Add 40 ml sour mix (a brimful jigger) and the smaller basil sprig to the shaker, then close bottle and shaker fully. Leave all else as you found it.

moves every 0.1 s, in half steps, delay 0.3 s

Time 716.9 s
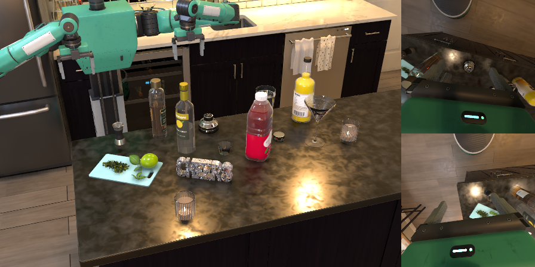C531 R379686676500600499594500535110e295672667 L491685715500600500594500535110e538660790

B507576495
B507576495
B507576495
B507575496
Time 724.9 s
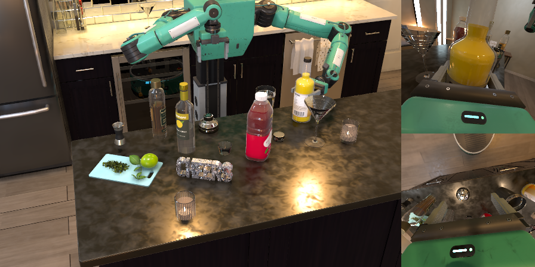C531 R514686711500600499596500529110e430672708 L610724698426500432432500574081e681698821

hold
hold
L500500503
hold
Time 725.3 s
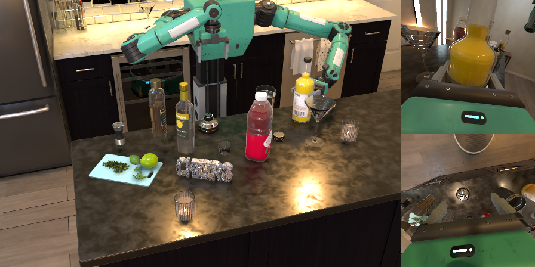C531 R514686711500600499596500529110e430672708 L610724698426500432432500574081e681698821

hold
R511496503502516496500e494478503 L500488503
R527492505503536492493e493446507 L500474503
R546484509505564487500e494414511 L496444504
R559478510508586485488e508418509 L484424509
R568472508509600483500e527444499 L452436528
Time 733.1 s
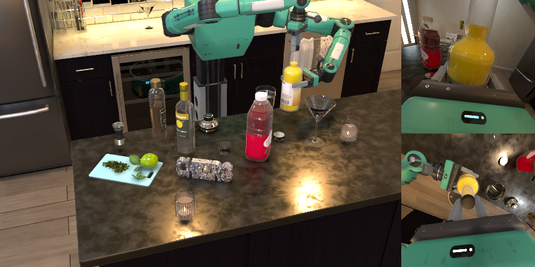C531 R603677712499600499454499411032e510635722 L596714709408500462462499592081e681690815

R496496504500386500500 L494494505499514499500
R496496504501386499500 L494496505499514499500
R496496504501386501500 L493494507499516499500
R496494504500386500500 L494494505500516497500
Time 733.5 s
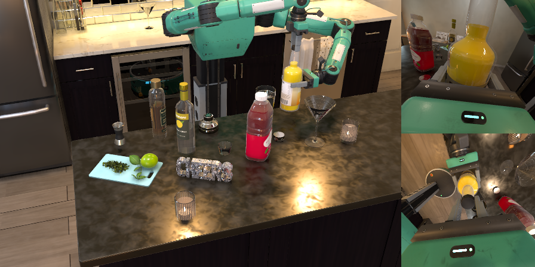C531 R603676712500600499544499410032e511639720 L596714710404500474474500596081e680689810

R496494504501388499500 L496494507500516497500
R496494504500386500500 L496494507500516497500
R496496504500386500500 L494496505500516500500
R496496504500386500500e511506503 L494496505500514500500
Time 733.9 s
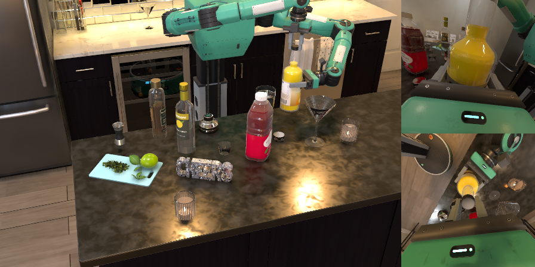C531 R603676712500600499596499471032e511642719 L595714711401500485485500599081e679689805

R496494504500386500500e510490507 L496494507501514499500
R496494504500386500500 L496494507500516497500
R494494505500390500500 L496494507500516500500
R494496503500410500500 L494496505500512500500
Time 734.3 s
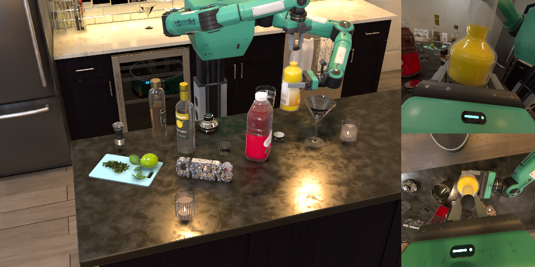C531 R603676712500600500591500541032e512643719 L595715712400500495495500600081e677690802

R496494501500434500500 L497494503500508500500
R496492504500464500500
R496488504 L496490504500502500500
hold
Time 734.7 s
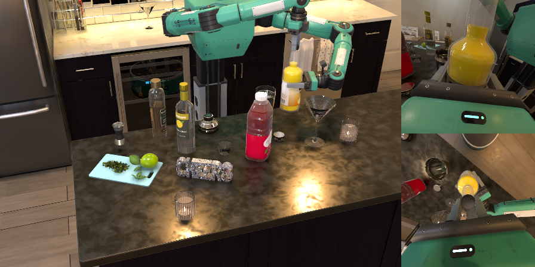C531 R603676712500600500542500591032e512643719 L595715712400501505505500600081e676690798

hold
L496494501
hold
hold
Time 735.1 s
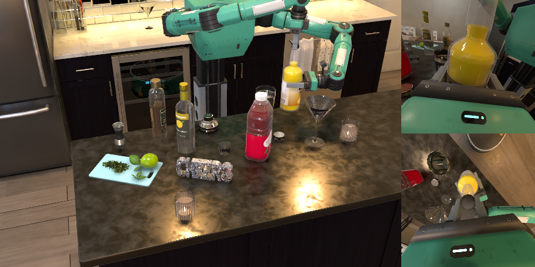C531 R603674713500600500533500595032e512643719 L595714713400500506506500600080e675690797

hold
hold
R496482504
R491464503
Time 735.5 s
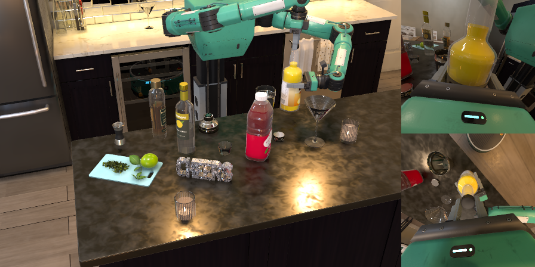C531 R603675712500600500533500594032e512643719 L595715712400500506506500600080e675690796

R473444503
R446438501500502500500 L497492503500498500500
R407456494500504500500e427478472 L496484496499490499500
R382488487500504500500e389476464 L496474487499478499500
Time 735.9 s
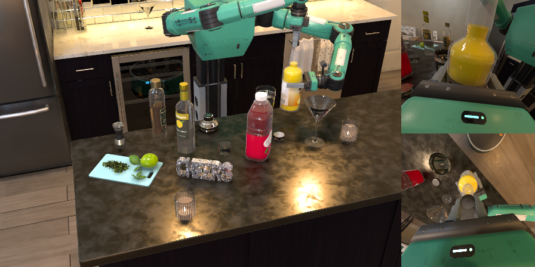C531 R602668712500600500533500594032e511640720 L595715712400500506506500600080e675690796

R376528479501504501500e384496461 L501464472499460499500e517484536
R388560474503504503500e397526460 L506458459500446500500e521484549
R406584470504502504500e414552460 L514454451500438500500e520488550
R419598466e422560466 L519456447500436500500e514496544
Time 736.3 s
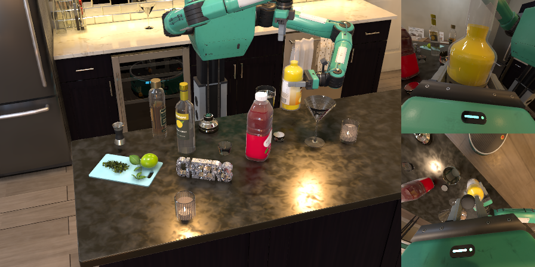C531 R581665709500600499535500594032e490636713 L595711709400501490490501600081e677688802

R423604465e427562472 L520454445500436500500e510500537
R423602468e427562478 L519452447500436500500e506506527
R422602469e427560483 L521448453500434500500e502512520
R419602472500502500500 L524452458501434499500
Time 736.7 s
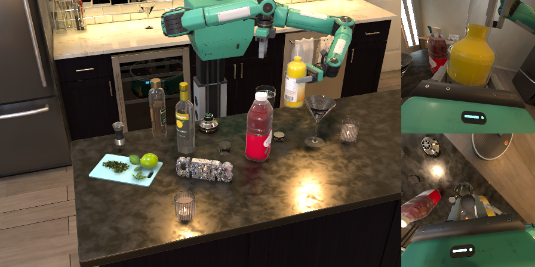C531 R565682703498600501536499593032e476643707 L599704699412501453453501588081e680686810

R422600475499504499500 L529464467503436497500
R424602478499504499500 L533480474503438497500
R430606478497504497500 L537502484500438500500
R438612478497506497500 L536518494496440501500
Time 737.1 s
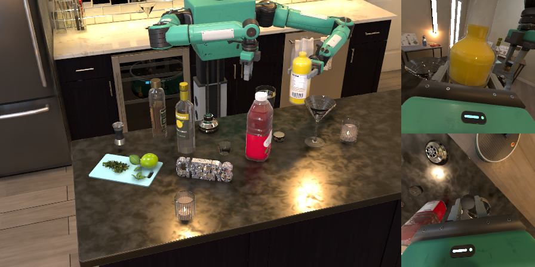C531 R548707695499600501538499593032e455659703 L605695687448503415415501552081e681692815

R454616477 L528522504493452501500
R468618481500502500500e486554500 L518514508493468501500
R482614489 L510504505496482501500
R492604497
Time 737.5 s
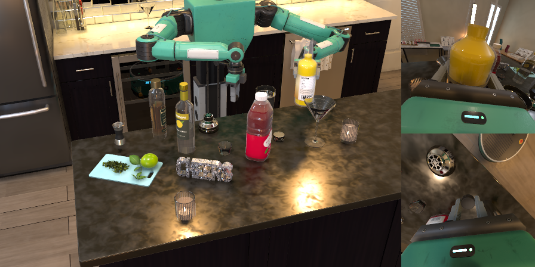C531 R537728690500600500541500591032e445669704 L612698685483502402401501517081e678705814

R496584501
R497562503 L496492504
R497534503
R497516503
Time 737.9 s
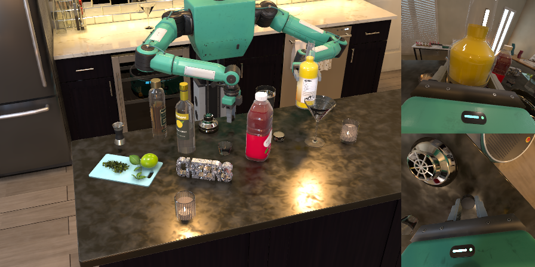C531 R534751687500600500541500591032e442680704 L614701685494500400400500506080e675712814

R497506503
hold
hold
hold
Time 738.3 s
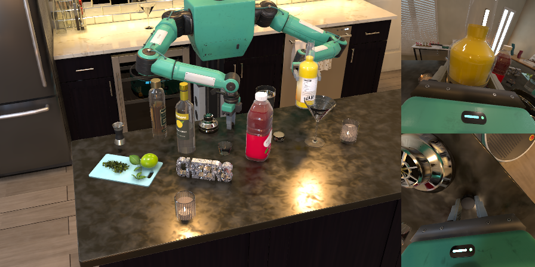C531 R534757687500600499541501591032e443684704 L614700686494500400400500506080e675712813

hold
R494502503500502500528
R493498504
hold
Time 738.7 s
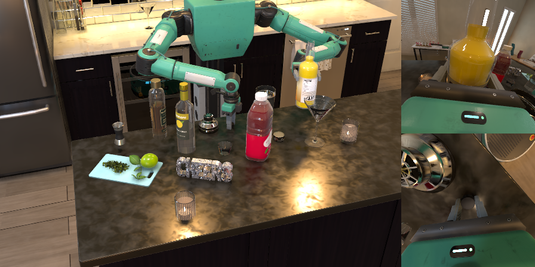C531 R534757687500600499541501591032e443684704 L614701686494500400400500506080e675712813

R496494507
R497476506
R497452506501500499500
R494420517507508490500
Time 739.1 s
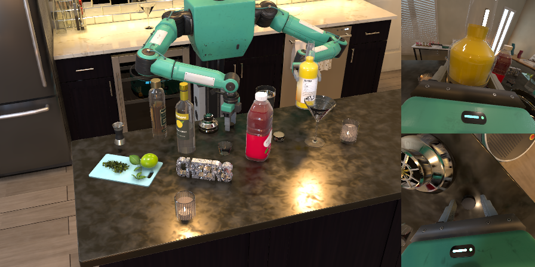C531 R533757687500600499542500591060e443684704 L614701685494500400400500506080e675712813

R489400532513518479500
R480406552522534465500
R471426566533544456503e391508542
R458446567538552453500e378518557
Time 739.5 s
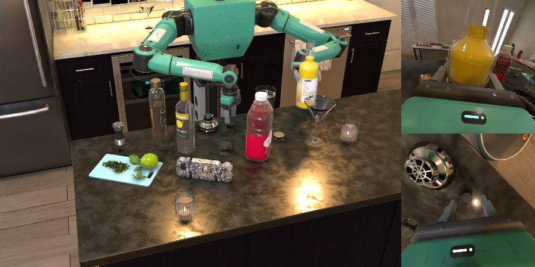C531 R533743690507600504547493588060e436679705 L614701685494500400400500506080e675712813

R446456559540554455500
R433466546542556458500
R424474536542558460500
R416482527542562466500
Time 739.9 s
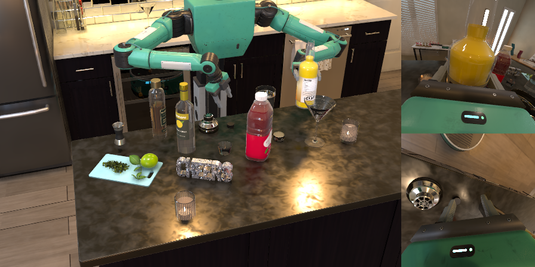C531 R525731703542589519565456562063e411682717 L614701686494500400400500506080e675712814

R410486521541562467500
R408490512539564472500
R406492505536566474500
R407496500536568477500
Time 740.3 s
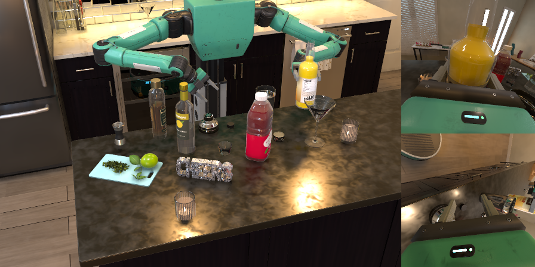C531 R508727708571568517567427514063e386684741 L614700685494500400400500506080e675712814

R404498494535568479503
R404500488535568479500
R406500487532570478500
R406502484530570480500e478466597
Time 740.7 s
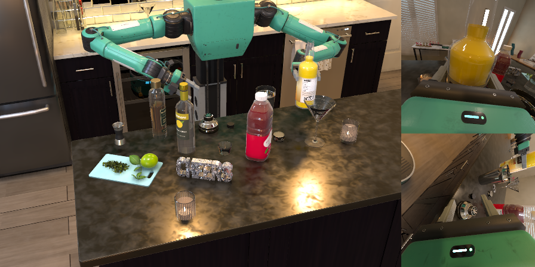C531 R491726708584554498551419470063e373679762 L614700685494500400400501506080e675712813

R406502481529570478500e487472586
R407500477528570477500e493480575
R410504477528570477500
R413504474525570474500
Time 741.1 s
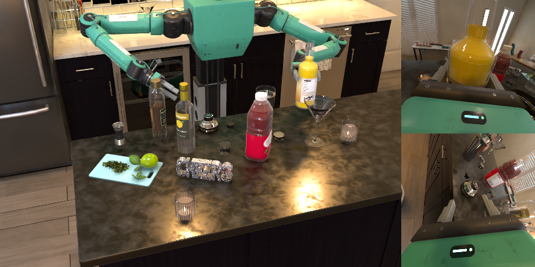C531 R469726703582544462508427432066e366668789 L614700685494500400400500506080e674712813

R415506470525570471500
R415508467524570470500
R416510466524570470500
R421512462521570470500
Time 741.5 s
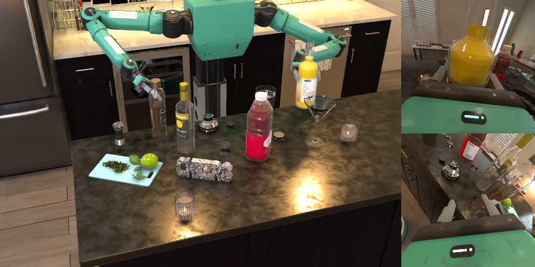C531 R450728697563540433458445428066e365667803 L614700685494500400400500506080e675712813

R424516459519570468500
R424518456517572468500
R425518452515572469500
R428518449514572471500e502526441
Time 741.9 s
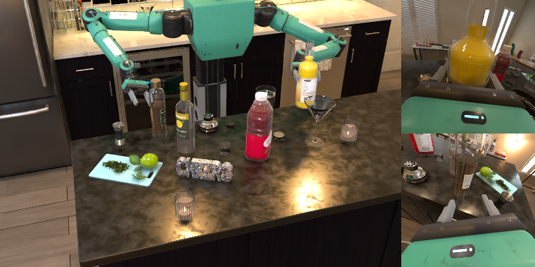C531 R433731688533541415417470453066e365672806 L614700685494500400400500506080e674712813

R434520452511568473500
R450514464508554482500
R467506476505538487500
R485500490503520494500
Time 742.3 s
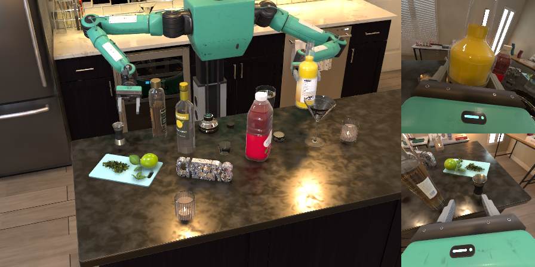C531 R418736678498547412400494499066e365677796 L614701685494500400400500506080e675713813

hold
hold
hold
R500498503
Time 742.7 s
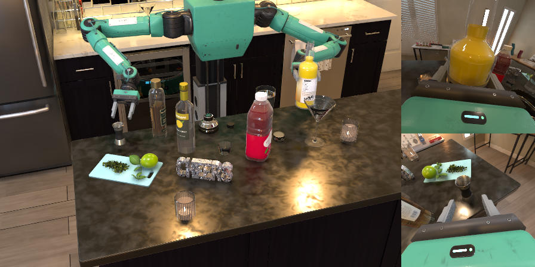C531 R413737674486550415401500516066e365677790 L614701685494500400400500506080e675713813

hold
R500498503
hold
hold
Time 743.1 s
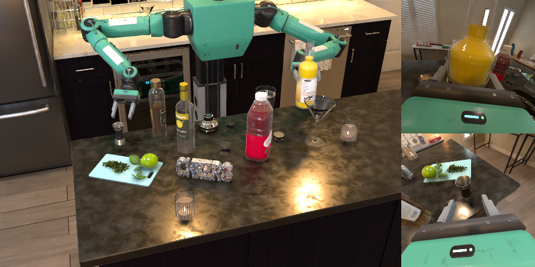C531 R413737674486550415401500516066e365677790 L614701685494500400400500506080e675713813

hold
R503498503
R506498503
hold
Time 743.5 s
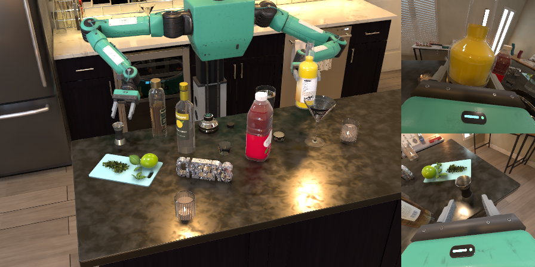C531 R413737674486550415401500516066e365677790 L614700685494500400400500506080e675713813

hold
hold
R499506487499500499500
R501516469
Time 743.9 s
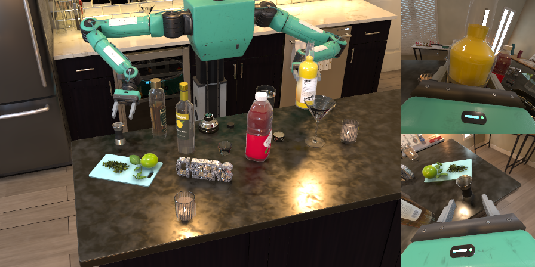C531 R414737674486550415401500516066e366677789 L614701685494500400400500506080e675713813

R500526450
R496532440
R492532442
R492526450
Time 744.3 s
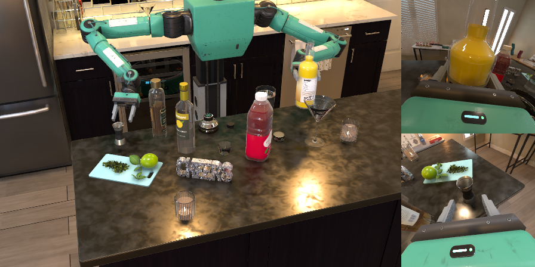C531 R414739670486550414401500516066e366677785 L614700686494500400400500506080e675713813

R494518467
R496510481500500500460
R497504494500500500460
R497498500500500500460
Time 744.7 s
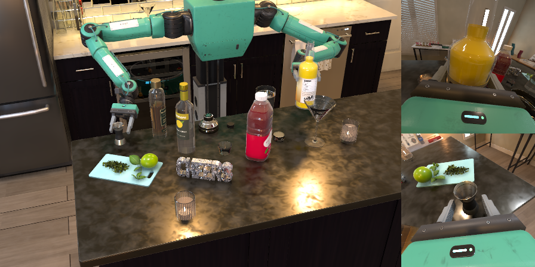C531 R413746657486550414401500516066e369678773 L614701685494500400400500506080e675713813

R500498503500500500462
hold
hold
hold
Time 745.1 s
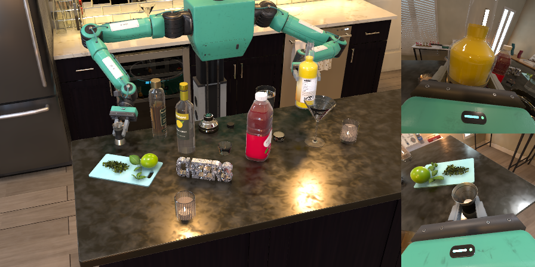C531 R413748655486550415401500516030e370678770 L614700685494500400400500506080e675712813

hold
R500482503
R500464503
R500436503
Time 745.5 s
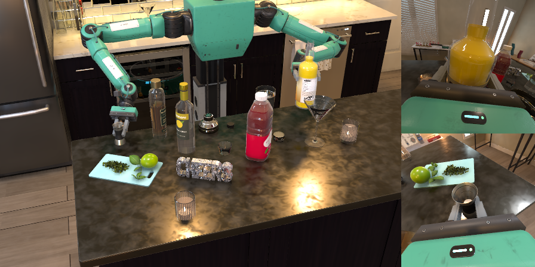C531 R413748655486550415401500516029e370678770 L614700685494500400400500506080e675713813

R500414500
R502392493499498501500
R502382487499496501500
R506376483499494501500
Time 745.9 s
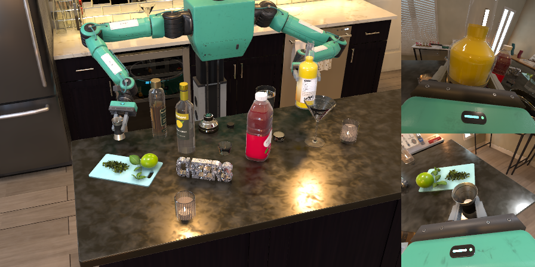C531 R413739655486550415401500516029e369677772 L614701685494500400400500506080e675713813

R515374484499492501500
R527374488499490501500
R540376493499486499500
R557382496497484497500
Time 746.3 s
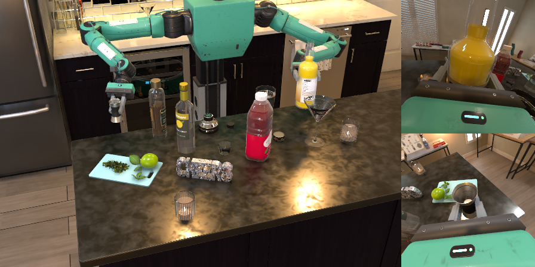C531 R413714652489550414401499513029e368676777 L614700685494500400400500506080e675713813

R572390501497482497500
R588402506497480497500
R599414509497480497500e520480445
R610430512496480498500e523472440 Le499498499
